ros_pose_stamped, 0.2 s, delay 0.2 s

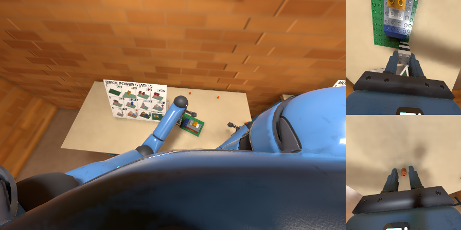R 201 -483 759, 0 0 -100, 75 -66 0, 30. L 396 -124 842, 0 0 -100, -76 66 0, 30. Base. Camera 90 -13 1582, 42 -9 -90, -22 -98 0
right_pose: {position: {x: 0.2011, y: -0.4829, z: 0.7587}, orientation: {x: -0.911, y: -0.412, z: -0.001, w: 0.001}}
right_gripper: {position: 0.0304}
left_pose: {position: {x: 0.3965, y: -0.1244, z: 0.8415}, orientation: {x: -0.415, y: 0.910, z: 0.000, w: 0.002}}
left_gripper: {position: 0.0304}
base: {forward: 0.0000, left: 0.0000, turn_left: 0.000}

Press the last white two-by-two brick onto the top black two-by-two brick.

right_pose: {position: {x: 0.2010, y: -0.4840, z: 0.7580}, orientation: {x: -0.909, y: -0.416, z: -0.001, w: 0.001}}
right_gripper: {position: 0.0004}
left_pose: {position: {x: 0.3966, y: -0.1247, z: 0.8412}, orientation: {x: -0.415, y: 0.910, z: 0.000, w: 0.002}}
left_gripper: {position: 0.0404}
base: {forward: 0.0000, left: 0.0002, turn_left: 0.000}
